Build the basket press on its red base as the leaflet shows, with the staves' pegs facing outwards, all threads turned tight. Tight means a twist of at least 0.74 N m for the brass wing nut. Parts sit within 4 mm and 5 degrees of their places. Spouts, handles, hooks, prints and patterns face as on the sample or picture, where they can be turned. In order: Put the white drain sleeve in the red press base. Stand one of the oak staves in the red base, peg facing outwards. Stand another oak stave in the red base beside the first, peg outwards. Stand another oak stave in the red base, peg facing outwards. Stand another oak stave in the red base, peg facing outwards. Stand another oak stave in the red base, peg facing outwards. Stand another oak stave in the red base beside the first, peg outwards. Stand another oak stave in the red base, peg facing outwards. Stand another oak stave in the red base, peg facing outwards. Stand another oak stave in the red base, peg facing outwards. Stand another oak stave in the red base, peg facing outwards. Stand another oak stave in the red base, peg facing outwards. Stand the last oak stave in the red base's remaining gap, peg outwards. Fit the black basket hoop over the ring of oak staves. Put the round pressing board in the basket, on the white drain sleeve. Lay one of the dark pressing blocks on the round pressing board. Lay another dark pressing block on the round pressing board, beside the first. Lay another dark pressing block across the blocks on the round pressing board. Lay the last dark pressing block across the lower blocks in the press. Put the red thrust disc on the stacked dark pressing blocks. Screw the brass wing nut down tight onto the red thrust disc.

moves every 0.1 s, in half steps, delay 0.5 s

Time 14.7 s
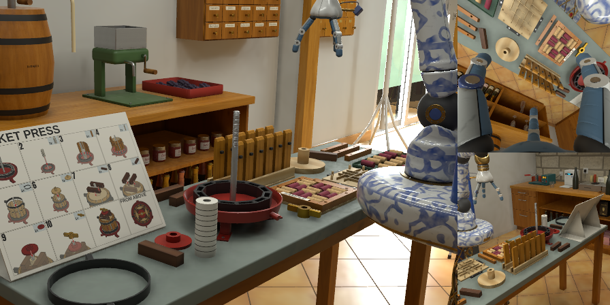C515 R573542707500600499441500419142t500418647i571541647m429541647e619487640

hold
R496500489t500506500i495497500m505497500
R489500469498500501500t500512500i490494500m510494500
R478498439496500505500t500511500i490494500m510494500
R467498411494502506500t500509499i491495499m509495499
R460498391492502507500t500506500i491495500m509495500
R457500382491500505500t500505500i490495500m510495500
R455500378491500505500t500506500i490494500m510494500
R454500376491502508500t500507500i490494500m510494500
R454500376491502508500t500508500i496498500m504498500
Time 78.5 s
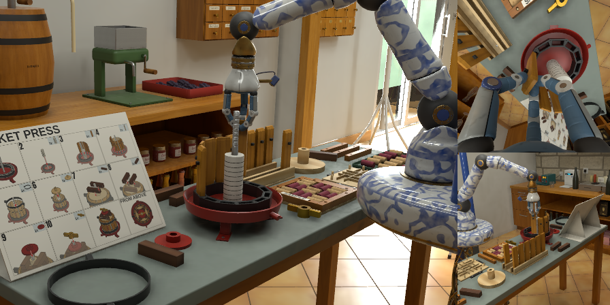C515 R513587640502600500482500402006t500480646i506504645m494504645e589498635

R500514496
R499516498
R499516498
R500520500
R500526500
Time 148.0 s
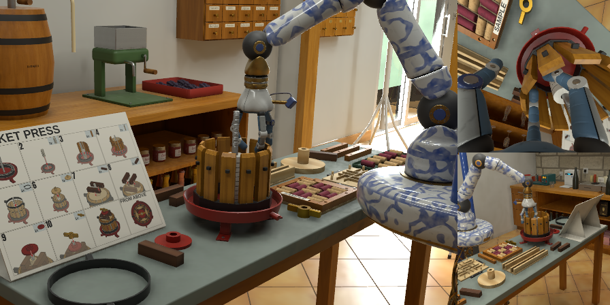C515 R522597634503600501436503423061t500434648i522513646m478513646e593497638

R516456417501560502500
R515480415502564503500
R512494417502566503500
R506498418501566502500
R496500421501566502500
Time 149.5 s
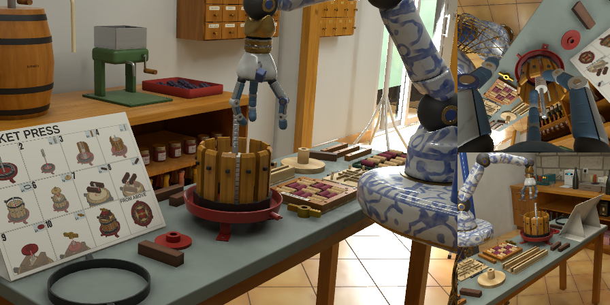C515 R519571587501600506411498545065t500430647i523513646m477513646e592497617

R472616484500522504500
R488626495499510503500
R498632501
R502628503
R502616503
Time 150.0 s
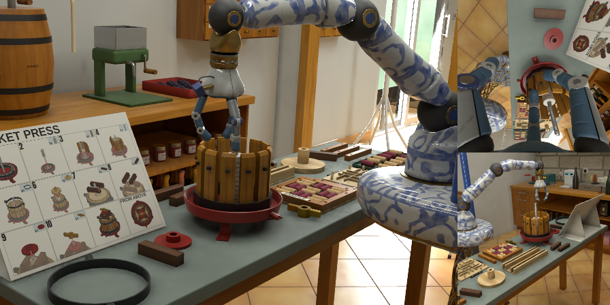C515 R499581572499600508456493590066t500430647i523513646m477513646e574515603

R501588502
R501558502
R500528500
R500508500
hold
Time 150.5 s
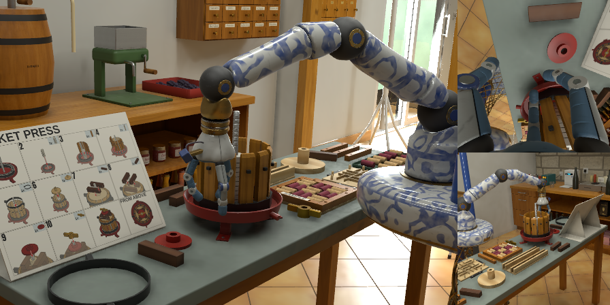C515 R497612571499600508463492593066t500430647i523513646m477513646e568525600

hold
hold
hold
B500503500
B499507500
B499512500
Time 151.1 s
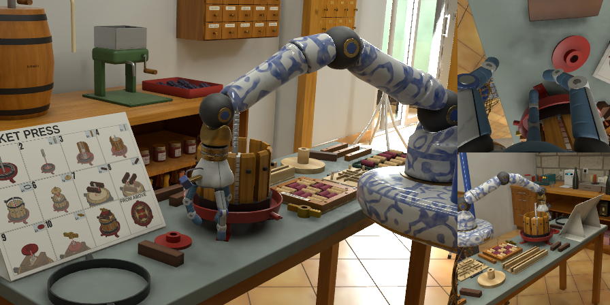C515 R497626571499600507463493593066t500430647i523513646m477513646e565530599

B499517500
B498522500
B497527500
B497531500
B498534500
B497536500
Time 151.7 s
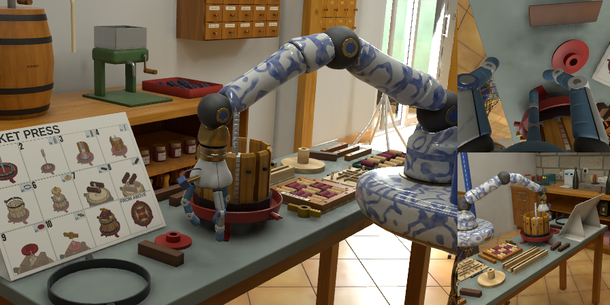C515 R496626569499600507463493593066t500430647i523513646m477513646e564530596

B497539500
B497542500
B496544500
B496543500
B496543500
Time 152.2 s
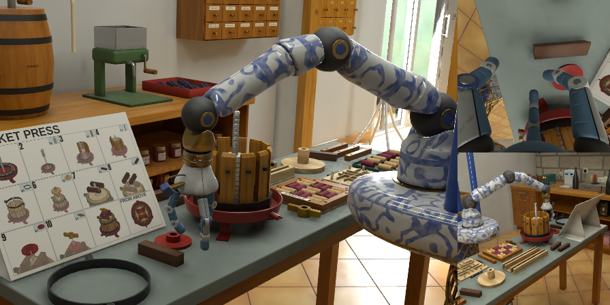C515 R487626556499600507463493593066t500430647i523513646m477513646e556530583

B497543500
B497543499
R500500500 B497541500
B496539500
B497536500
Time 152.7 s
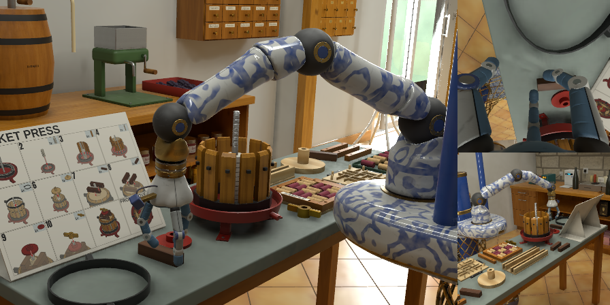C515 R477626538499600507463493593066t500430647i523513646m477513646e543530564

B497532500
B498528500
B498525500
B498520500
B499515500
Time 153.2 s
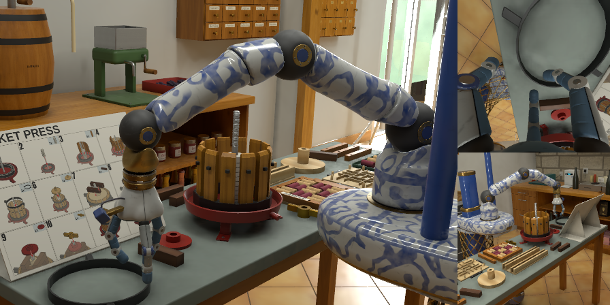C515 R463626517499600507463493593066t500430647i523513646m477513646e531530544

B499510500
B500506500
hold
hold
hold
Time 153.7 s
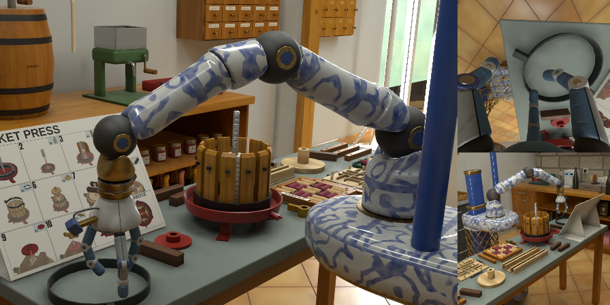C515 R455627504499600508463493593066t500430647i523513646m477513646e524530532

hold
hold
R500512500t500512499i497499500m502498500
R501526497t500514499i496498500m504498500
R500534496t500512499i496498500m504498500
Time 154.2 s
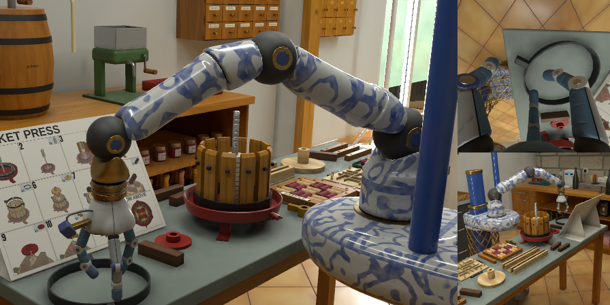C515 R454626502499600507463493593066t500430647i523513646m477513646e522530529

R498536497t500508500i496498500m504498500
R499534498t500507500i496498500m504498500
R500528500t500506500i496498500m504498500
R502526499t500506500i496497500m504498500
R502522499t500505500i496497500m504497500
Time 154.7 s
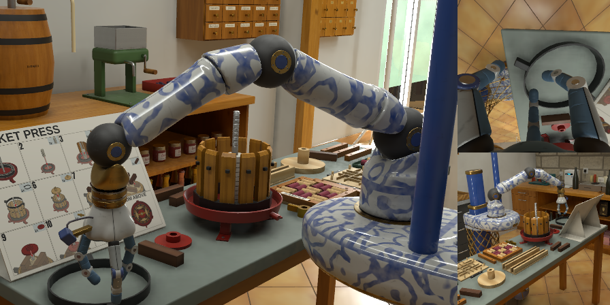C515 R454630502499600508463493593054t500442646i520512646m479512646e521532529

R500512500t500505500i496497500m504497500
Rt500505500i495498500m504497500
Rt500500501i495498500m504498500
Rt500499500i495498500m505498500
R500500500i495497500m505498500
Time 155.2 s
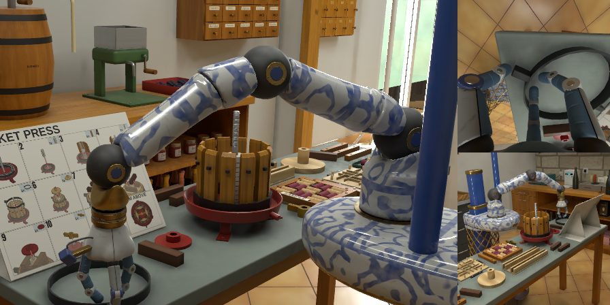C515 R454639501499600508463493593039t500452646i515509647m485509647e519537528

Ri495497500m505497500
Ri496497500m505497500
Rt500505499i494497496m506497496
Rt500518497i481490486m518490486
Rt500504500i497499499m503499499
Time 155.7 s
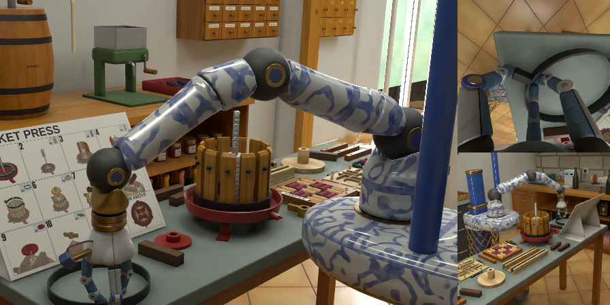C515 R454640501499600507463493593029t500454647i509506647m490506647e519538527

Rt500507499i488495493m512495493
Rt500520495i474486480m525487481
Rt500533488i463480462m536480463
Rt500534487i463480461m537480462
Rt500534487i462480461m538480462
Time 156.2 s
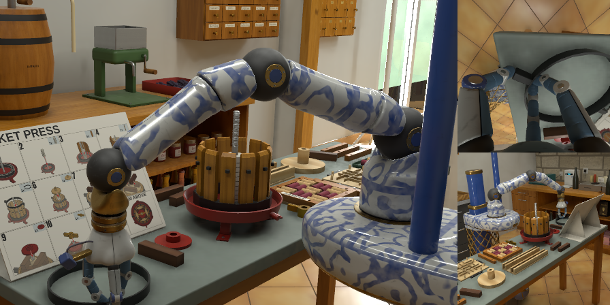C515 R454640501499600507463493593020t500457646i505502646m494502646e519538527

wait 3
R500482500
R500460500
R500438500
R502418503i463479460m536480461
R505408520501506502500
R509406539501514502500
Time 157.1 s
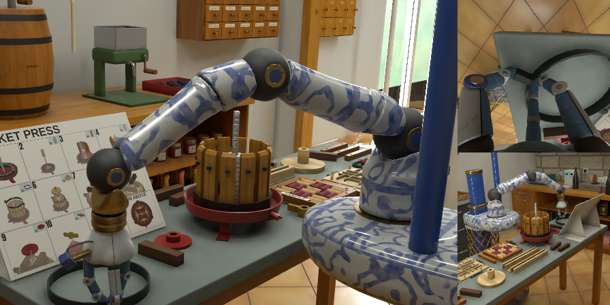C515 R454640501499600507463493593015t500460646i503501646m497501645e519538527

R511406558500520500500
R512406569500524500500
R515408574500526500500
R515408574500526500500
R514410575500526500500
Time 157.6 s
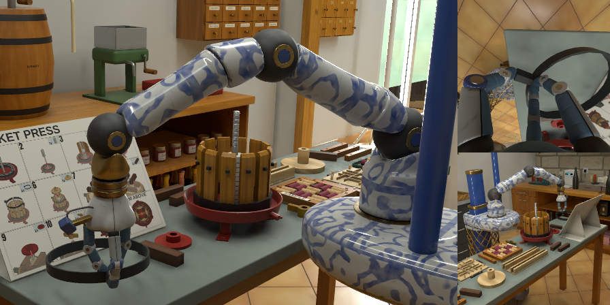C515 R454623503498600507465493593015t500461645i504502647m497502646e523527530

R513410578500526500500
R515408577500526500500
R515410577500526500500
R516412579502526499500
R519414581502526499500
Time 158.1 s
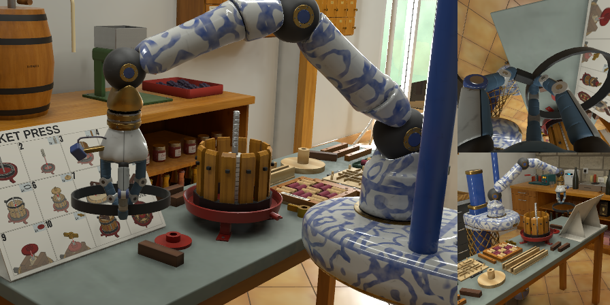C515 R457597520499600505486495599015t500461645i504502647m497502646e533511540

R526422584500528500500
R533434589500528500500
R544450595501528497500i462479459
R552464597501528497500
R557478599500528500500
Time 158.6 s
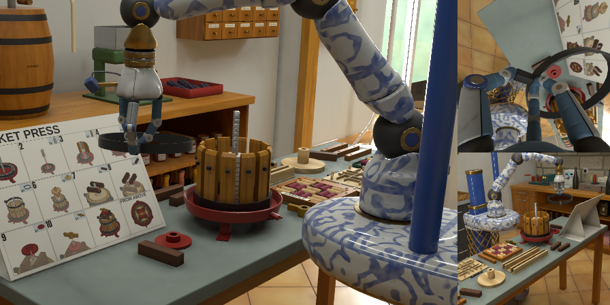C515 R461573541499600504510497599015t500461645i504502647m497502646e542501549

R562488598500526500500
R566496598501526497500
R565502596501526497500
R560520592502524499500
R556542585502522499500
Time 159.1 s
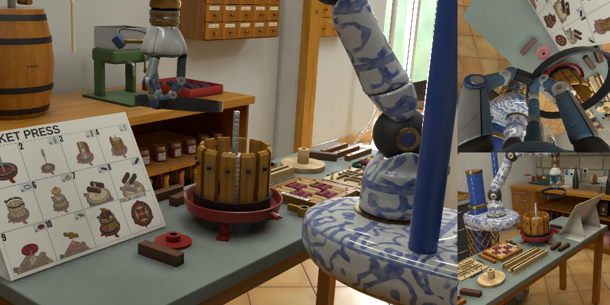C515 R472557566500600502536498593015t500461645i504502647m497502646e553494557

R541564562501516497500
R524576537501510497500
R512566516
R505546504
R500522500
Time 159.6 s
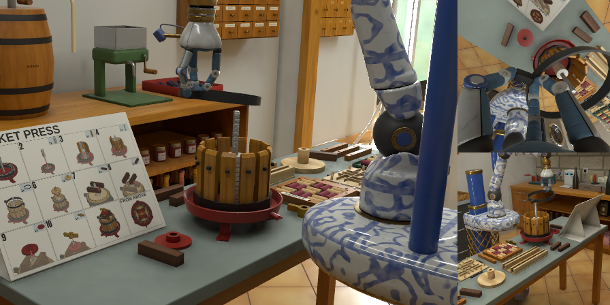C515 R489558592500600500558500582015t500461645i505502647m497502646e565489563

hold
hold
hold
hold
R501510497503504501500
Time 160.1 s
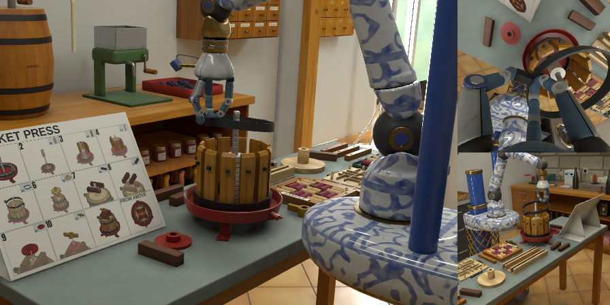C515 R496575602501600500565500576016t500461645i505502647m498502646e564489565

R502520496502508503500i461479458
R503524498499508503500
R502522499501504502500
R500522500
R502522499
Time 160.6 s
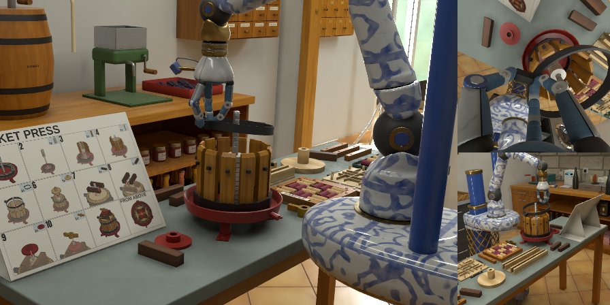C515 R495576602501600500564500576016t500461645i505502648m498503646e564490565

R503524501
R500526500
R500526500m534479462
R500522500
R500512500
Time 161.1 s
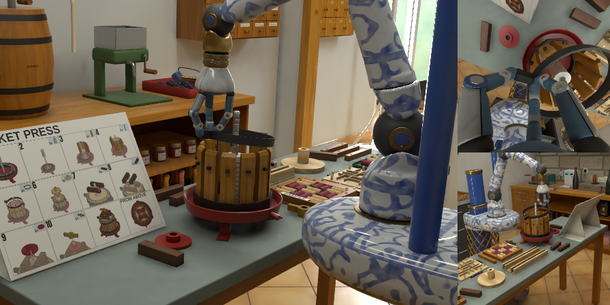C515 R496582602498600500568501573015t500461645i505502648m499503645e564490565

hold
hold
hold
R502500499500500500500t500531488i462479458m533479463
Rt500522493i475487476m519487480
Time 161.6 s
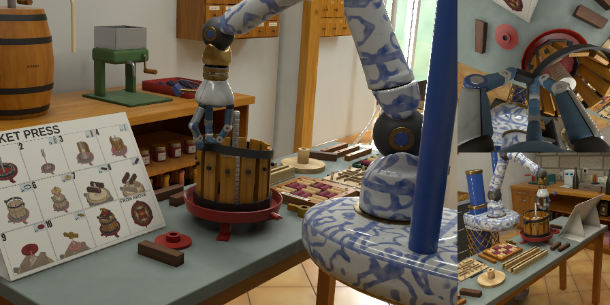C515 R496590602498600500568501573016t500461645i506502648m498502645e561491566

R501498502t500504500i506505496m488505499
Rt500491501i531520499m462520502
R500498500t500488502i533518501
Rt500487501i535519500m463518500
Rt500495500i517510499m483509499
Ri507504499m493504499
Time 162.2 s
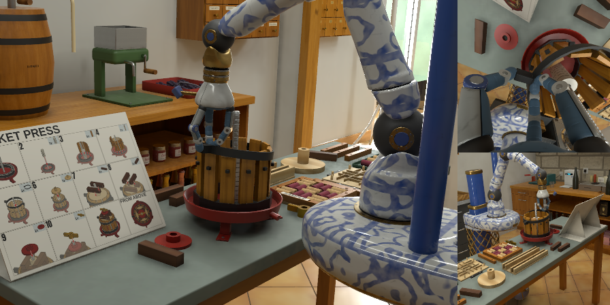C515 R496590601498600500568501573016t500461645i507502648m499503645e561491566

Rt500501500
hold
hold
hold
hold
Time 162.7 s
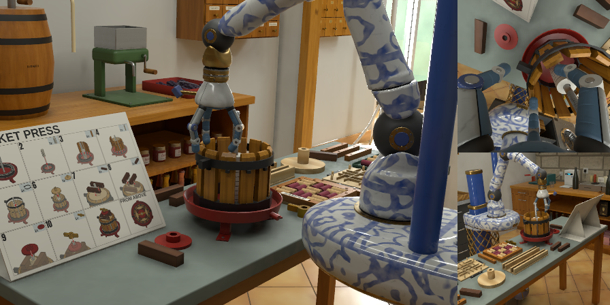C515 R496590602498600500568501573084t500449647i542524647m457525646e561491566

hold
hold
hold
hold
hold
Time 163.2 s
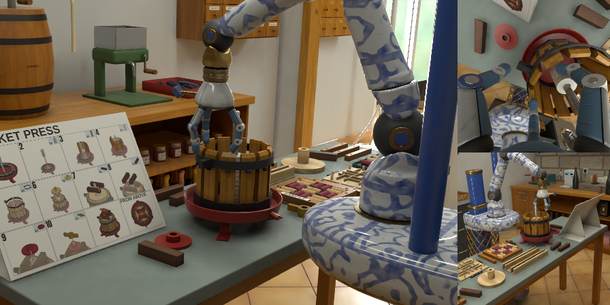C515 R496590602498600500568501573085t500449646i543525646m456525646e561491566

hold
hold
hold
hold
R500480500t500503500i497499500m503499500
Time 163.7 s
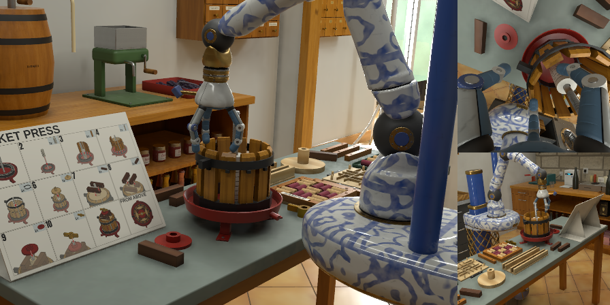C515 R496590602498600500568501573085t500449646i543525646m456525646e561491566

R501454502t500509500i493496500m508496500
R502422508t500512500i490494500m511494500
R506400518t500509499i489493499m511493499
R515402547499496498500t500501500i499499500m500499500
R526420580499494498500t500502500i499499500m501499500
R534454607499492498500t500512498i486492497m514492497
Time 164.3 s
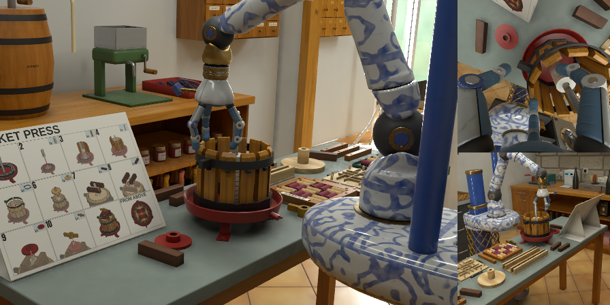C515 R496589602498600500568501573084t500450647i543525646m456525646e562491566

R539484619499490498500t500502500i499500500m502499500
R543506623500490500500i502501501
R549522620502490499500m494504502
R554540610502490499500
R556558597502490499500
